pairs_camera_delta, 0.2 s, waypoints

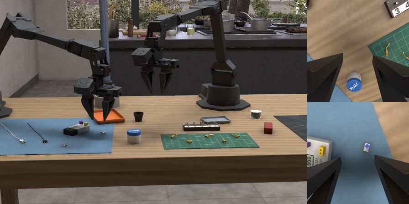R -176 48 1356, -3 96 27, 95 11 -30, 39. L 10 -36 1361, -1 98 19, 85 11 -51, 35. Camera 413, 0 -97 -23

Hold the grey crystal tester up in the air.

R: position x=-14 y=-3 z=-5 rotation rx=+1.0 ry=-15.1 rz=-4.4 grip=+9 | L: position x=+0 y=+2 z=+1 rotation rx=+0.2 ry=-0.6 rz=-0.3 grip=+1
